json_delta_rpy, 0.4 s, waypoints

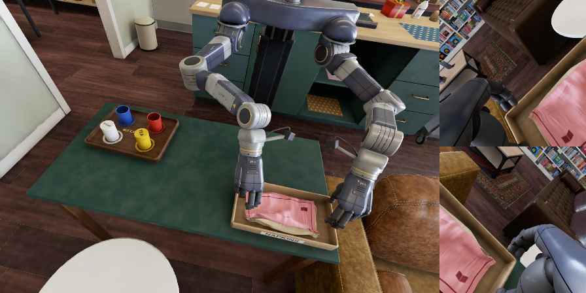R 691 -37 115, 1 0 -100, 98 20 1, 56, tips 15 11 124, 24 82 126, 6 82 125, -10 40 66, -21 39 59. L 692 210 114, 1 0 -100, -98 21 -1, 55, tips 15 -12 124, 23 -82 125, 6 -82 125, -10 -40 66, -21 -39 59. Base. Camera 997 -114 670, -64 -6 -77, -18 98 8

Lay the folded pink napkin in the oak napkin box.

{"right": {"position": {"x": -50.7, "y": -56.9, "z": 49.5}, "rotation": {"roll": -0.1, "pitch": 0.5, "yaw": 2.5}, "thumb": {"thumb_x": 0.1, "thumb_y": 0.0, "thumb_z": 0.0}, "index": {"index_x": 0.0, "index_y": 0.1, "index_z": 0.0}, "middle": {"middle_x": -0.1, "middle_y": 0.2, "middle_z": -0.1}, "ring": {"ring_x": 0.0, "ring_y": 0.0, "ring_z": 0.1}, "little": {"little_x": 0.5, "little_y": 0.3, "little_z": -0.8}}, "left": {"position": {"x": -53.7, "y": 56.0, "z": 50.2}, "rotation": {"roll": -0.1, "pitch": 0.4, "yaw": -1.4}, "thumb": {"thumb_x": 0.1, "thumb_y": 0.0, "thumb_z": -0.2}, "index": {"index_x": 0.0, "index_y": -0.1, "index_z": 0.0}, "middle": {"middle_x": 0.0, "middle_y": -0.1, "middle_z": 0.0}, "ring": {"ring_x": 0.0, "ring_y": 0.0, "ring_z": 0.2}, "little": {"little_x": 0.2, "little_y": 0.0, "little_z": 0.0}}}
